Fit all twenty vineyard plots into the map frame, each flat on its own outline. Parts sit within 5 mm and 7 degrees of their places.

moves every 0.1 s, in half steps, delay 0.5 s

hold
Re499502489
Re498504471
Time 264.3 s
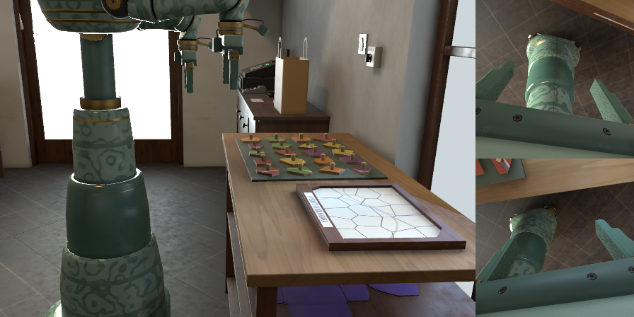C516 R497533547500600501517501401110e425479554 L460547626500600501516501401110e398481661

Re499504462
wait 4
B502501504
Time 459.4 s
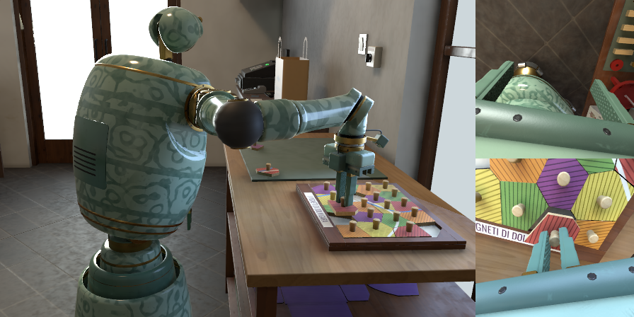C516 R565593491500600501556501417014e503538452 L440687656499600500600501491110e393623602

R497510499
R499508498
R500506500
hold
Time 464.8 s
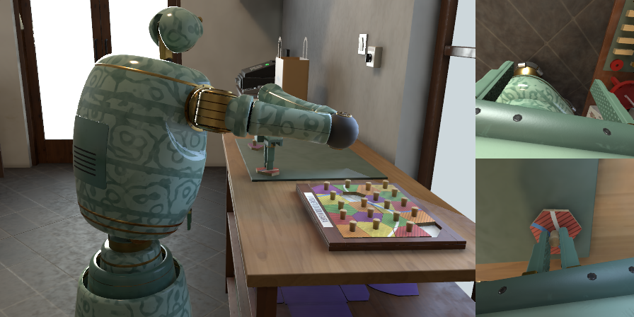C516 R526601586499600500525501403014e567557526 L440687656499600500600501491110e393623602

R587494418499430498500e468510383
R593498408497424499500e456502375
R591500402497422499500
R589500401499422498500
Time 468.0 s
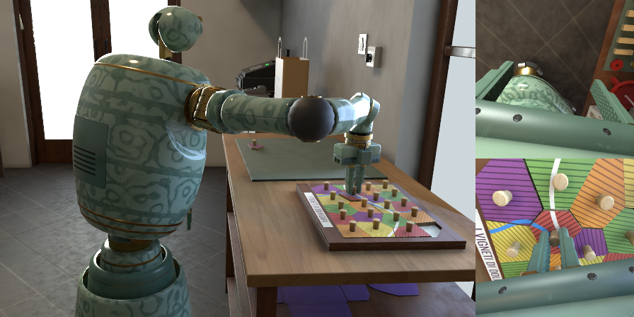C516 R579600528500600501596500529014e538538468 L440687656499600500600501491110e393623602

hold
hold
R498498501
R498496501
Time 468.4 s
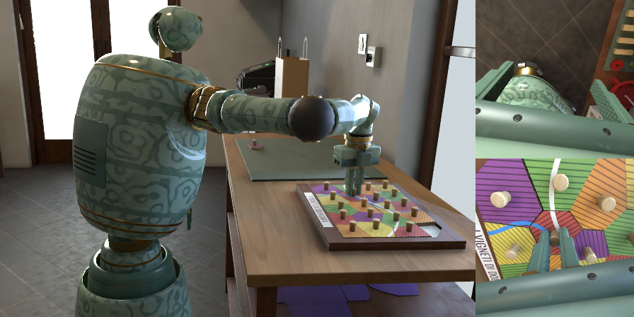C516 R579600528500600501596500529014e538539468 L440687656499600500600501491110e393623602

R500488500
R500476500
R495464507
R489456520500504500500
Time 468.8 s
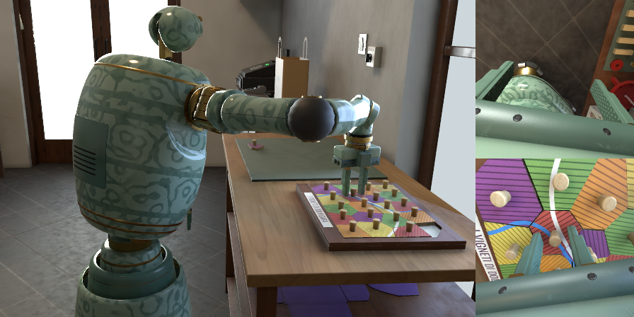C516 R579601528500600501596500529036e538538468 L440687656499600500600501491110e393623602

R479460544500508500500
R471470567500512500500
R460484592500518500500
R452496610500520500500
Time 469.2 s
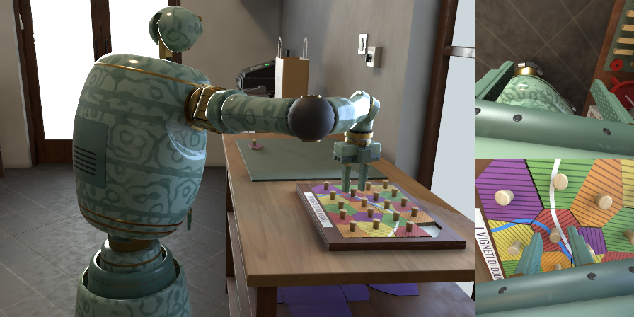C516 R579597529500600501596500529036e538538468 L440687656499600500600501491110e393623602

R447500618500522500500
R447500620500524500500
R445500621503524501500e561536619
R445500621503524501500
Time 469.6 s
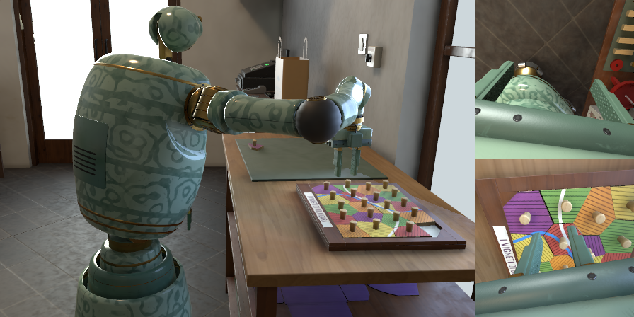C516 R574590539500600501597500522036e543540472 L440687656499600500600501491110e393623602

R445498621501524502500
R445498621500524500500
R445500621502524499500
R445500621503524501500
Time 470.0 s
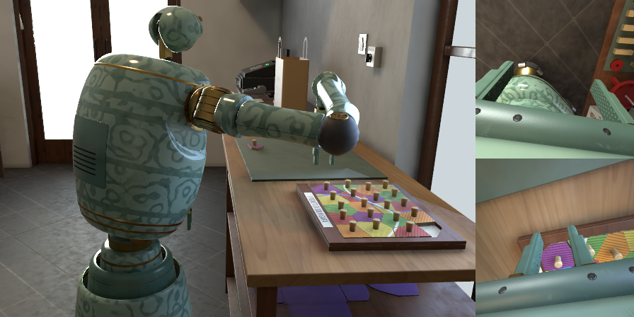C516 R563590564500600500600500507036e557551490 L440687656499600500600501491110e393623602

R445500621503524501500e494496630
R445500621501524502500e482498630
R445500621501524502500e471496627
R445502621503524501500e461494621
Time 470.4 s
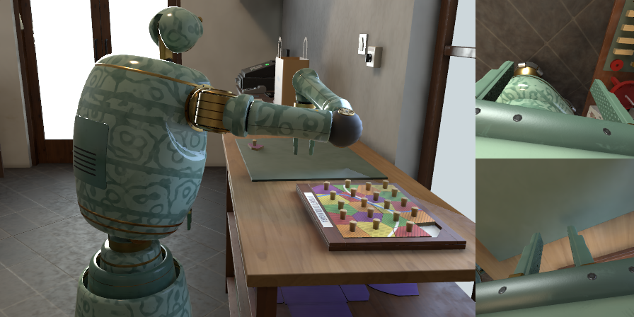C516 R552590589501600500600499490036e566553517 L440687656499600500600501491110e393623602

R445506621503524501500e451496616
R446510623503524501500e440498613
R448512622503524501500e430502607
R447514618503524501500e420504601
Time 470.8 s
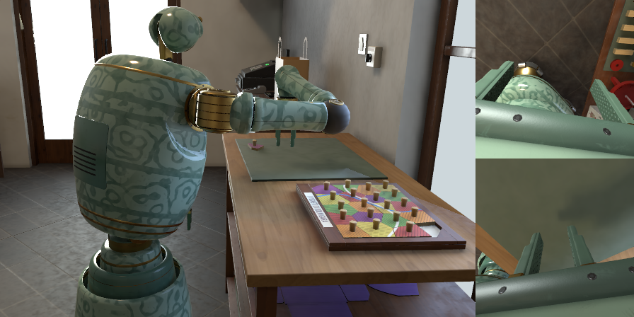C516 R540590615500600499596500474036e566552545 L440687656499600500600501491110e393623602

R454516605503522501500e420504585
R463516585503518501500e426504568
R476512560503512498500
R487508537503508498500
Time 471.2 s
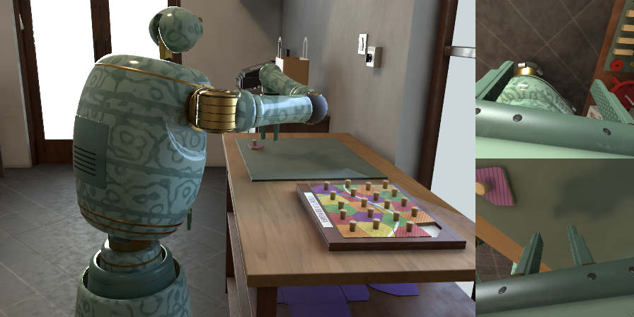C516 R528591640500600499591500458036e555550571 L440687656499600500600501491110e393623602

R496504516
R500502504
hold
hold
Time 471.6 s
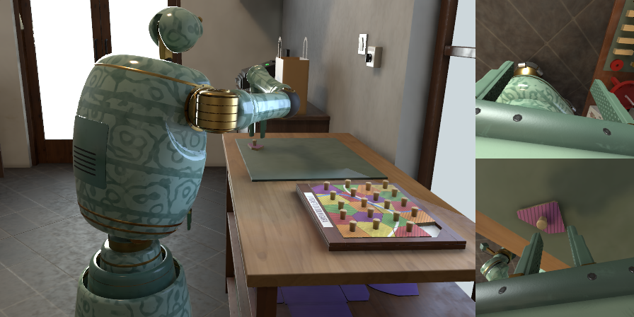C516 R519594660500600499584500446036e538550590 L440687656499600500600501491110e393623602

hold
hold
R502500499
hold
hold
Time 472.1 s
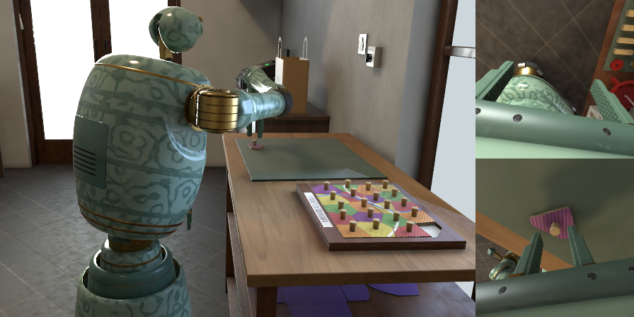C516 R517595664501600501583500444036e533550593 L440687656499600500600501491110e393623602

R500498500
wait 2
R499508498
R499516498
R500524500
R500526500
R499524498
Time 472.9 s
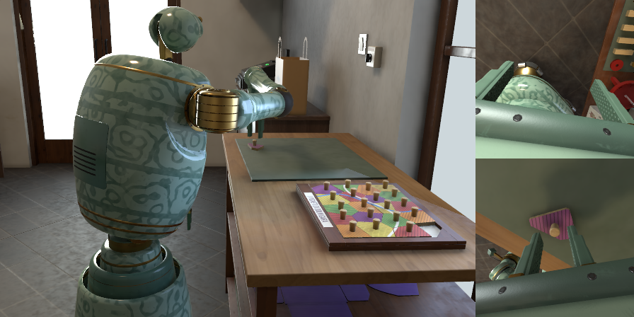C516 R518595664501600501583500444036e533550593 L440687656499600500600501491110e393623602

R499516498501500502464
hold
hold
hold
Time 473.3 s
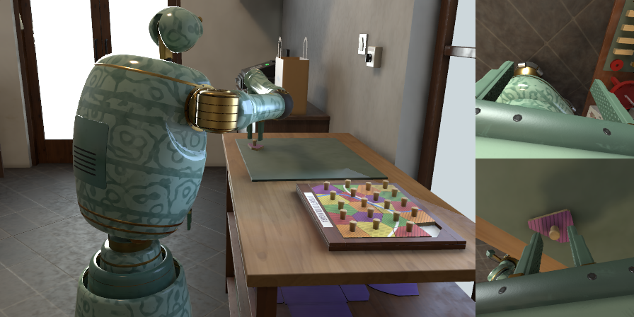C516 R518598664501600501583500444036e533552593 L440687656499600500600501491110e393623602

R500498500
R500486500
R499472498
R504454491500498500500
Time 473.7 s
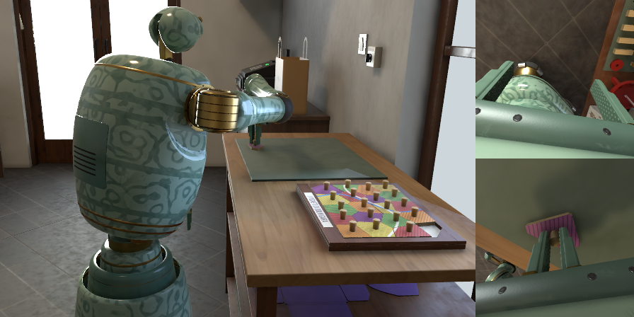C516 R518601664500600501583501444014e534555593 L440687656499600500600501491110e393623602

R509446479500492500500
R520450459500486500500
R532462438498478501500
R544478415497470499500
R550492398497464499500e576514415
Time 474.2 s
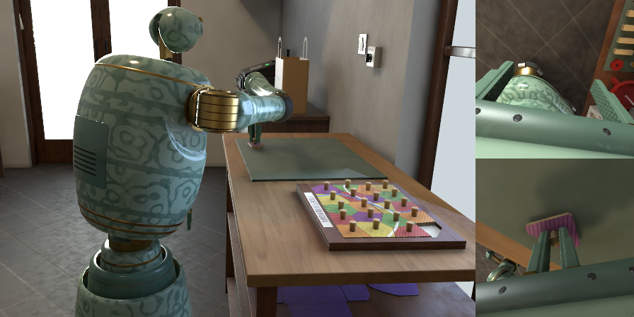C516 R518599664500600501583501444014e534553593 L440687656499600500600501491110e393623602

R556500388498460501500
R559500386498458501500
R556500385497458499500
R555500386497460499500e545518394
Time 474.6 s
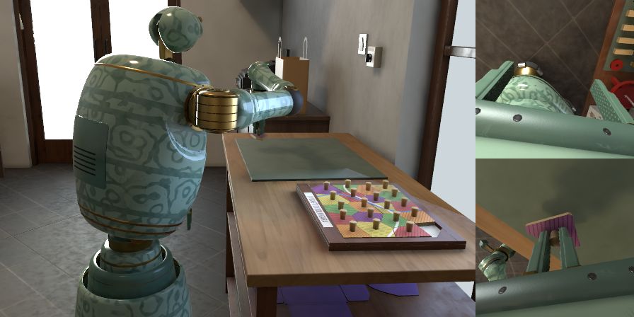C516 R522589656500600502588501452014e542548587 L440687656499600500600501491110e393623602

R556502385497460499500e536522390
R559502386497460499500
R556500385497460499500e521498380
R556500385497458502500
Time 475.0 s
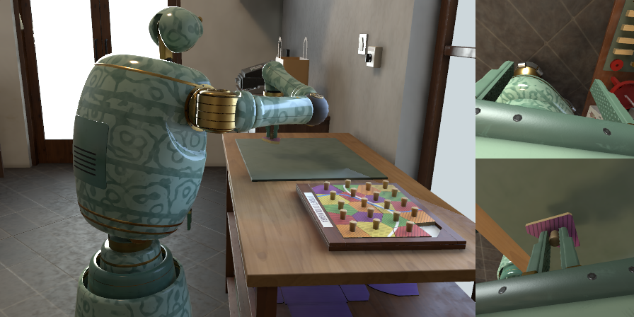C516 R533588634500600502598501478014e557551567 L440687656499600500600501491110e393623602

R556500385498458501500
R556500385497458499500
R556500385497460499500
R558500384497460499500
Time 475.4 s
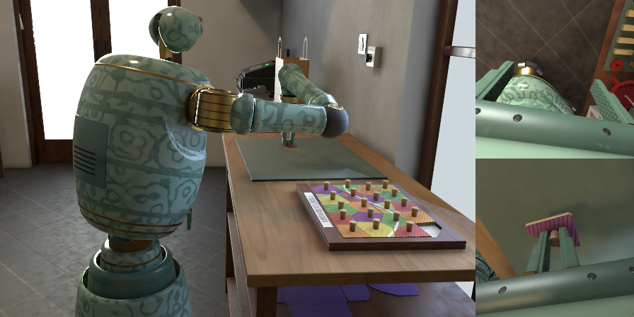C516 R545588611500600502600500507014e566555543 L440687656499600500600501491110e393623602

R558500384498460501500e465498391
R556500385497458499500
R556500385497458499500
R556498388499460498500
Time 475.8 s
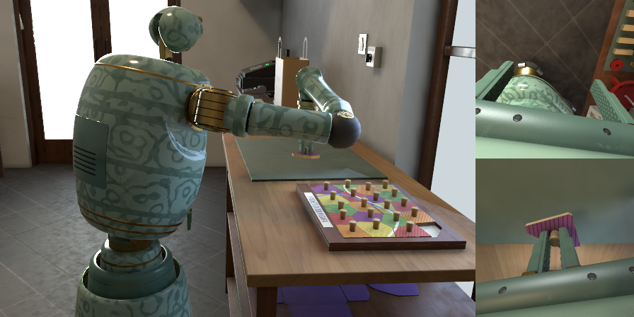C516 R557588587500600501593500536014e566555518 L440687656499600500600501491110e393623602

R556498385500460500500
R557498387500460500500
R556496388499460498500
R556498388499458498500
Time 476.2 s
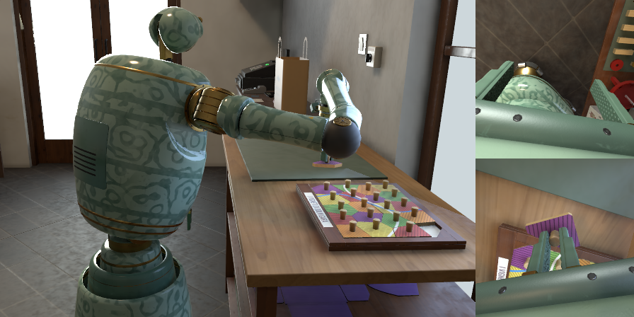C516 R569589563499600500579500562014e559555494 L440688656499600500600501491110e393623602

R556498388500458500500
R556498388500458500500
R556498388499458498500e478498482
R556500388499458498500
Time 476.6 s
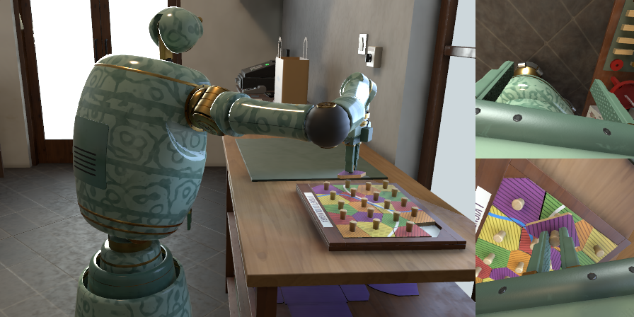C516 R581589540499600501558500582014e547542476 L440687656499600500600501491110e393623602

R555502390500460500500
R554504393500460500500
R548506406499464498500
R539508423499470498500
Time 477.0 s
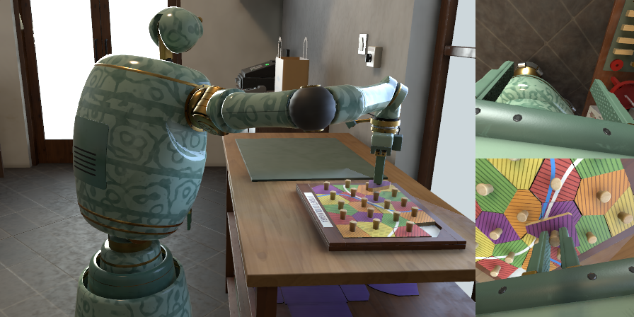C516 R593588516500600501532499595014e538533469 L440687656499600500600501491110e393623602

R527510446497478499500
R516510468497486499500
R509510488
R503508498500498500500
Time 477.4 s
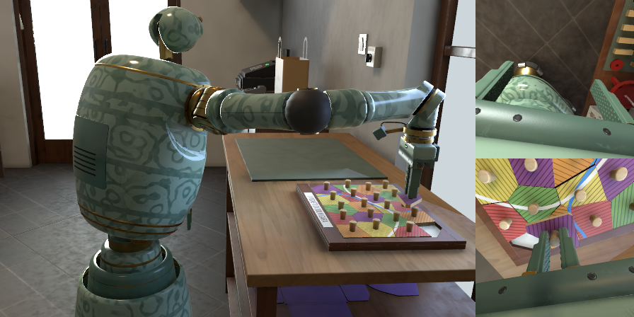C516 R605589493500600501503499600014e537535468 L440687656499600500600501491110e393623602

R499506503
R498504501
hold
hold
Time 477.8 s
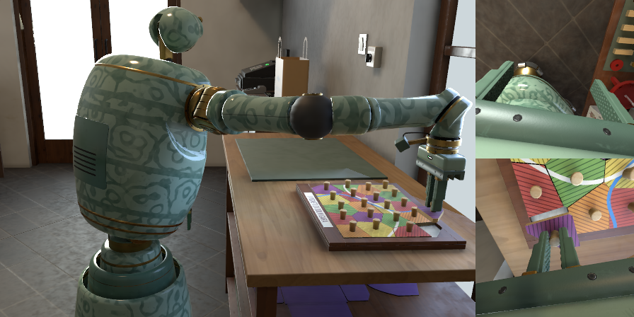C516 R612591480500600500487500599014e539538469 L440687656499600500600501491110e393623602

hold
hold
hold
R498500501
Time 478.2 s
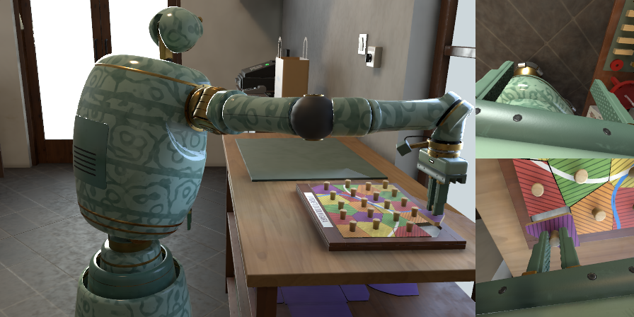C516 R612592480500600500486500599014e540538469 L440687656499600500600501491110e393623602

hold
R498498501
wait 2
R497510499
R496520498
R496524498
R498520501
R498516501
R500514500
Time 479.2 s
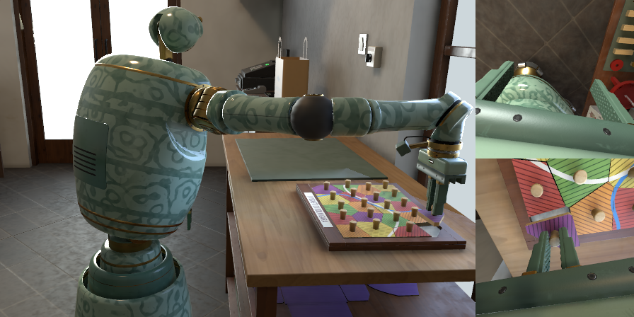C516 R612592480500600500486500599014e540538469 L440687656499600500600501491110e393623602

R499512498
R500510500
R500506500
R500504500500502500500
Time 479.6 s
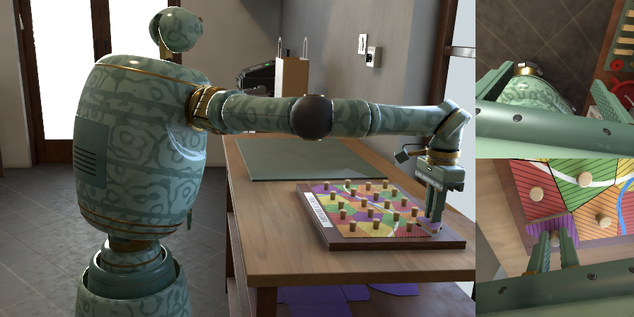C516 R611597480500600500486500599014e539538469 L440687656499600500600501491110e393623602

R499502498
hold
hold
R500500500500500500522
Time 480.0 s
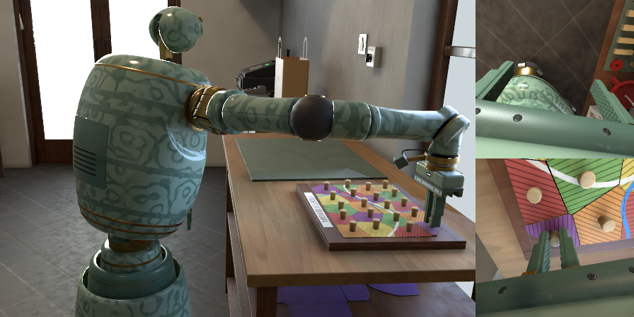C516 R611600480500600500486500599014e539538469 L440687656499600500600501491110e393623602

hold
hold
hold
R497492499
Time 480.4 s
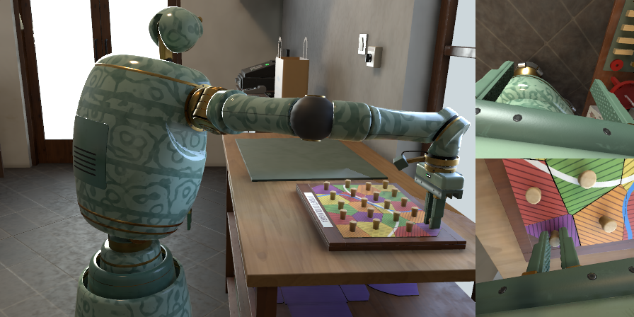C516 R612600480500600500487500599014e540538469 L440687656499600500600501491110e393623602

R497482499
R492464502
R482444508
R457428518
R426420528e442460466
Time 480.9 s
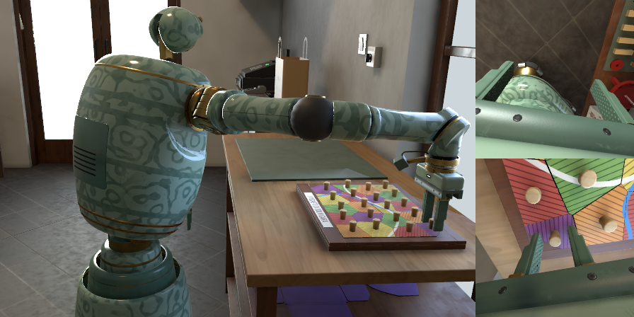C516 R612601480500600500487500599036e540538469 L440687656499600500600501491110e393623602

R404420538500500500540e428456463
R393424543501500502540
R403438539501500502540
R423454530501500502534
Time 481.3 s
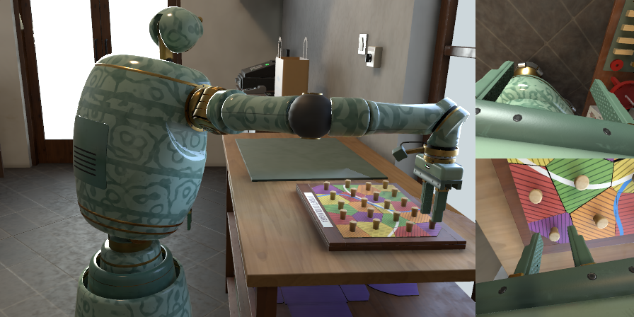C516 R610594481501600500487500599036e538536468 L440687656499600500600501491110e393623602

R453474518
R477490508
hold
hold
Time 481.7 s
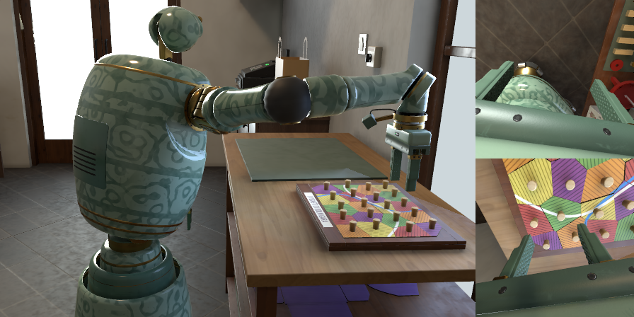C516 R592577488501600500487500599076e524527461 L440687656499600500600501491110e393623602

hold
R500498500
hold
hold
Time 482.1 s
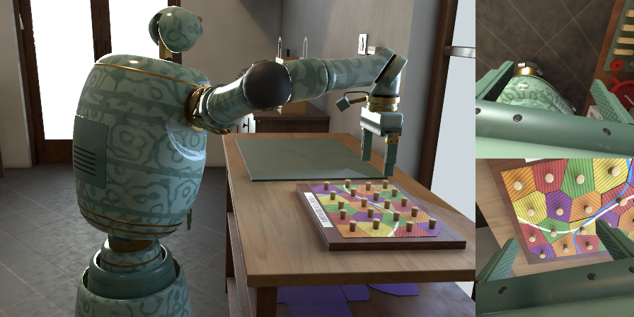C516 R581571492501600500487500599110e515522459 L440687656499600500600501491110e393623602

hold
hold
hold
hold
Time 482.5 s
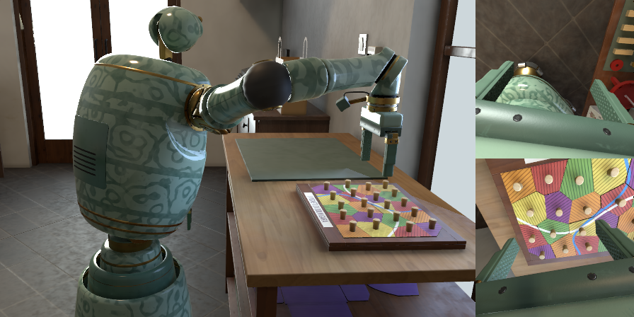C516 R581571492501600501487500599110e516521459 L440687656499600500600501491110e393623602

hold
hold
hold
hold
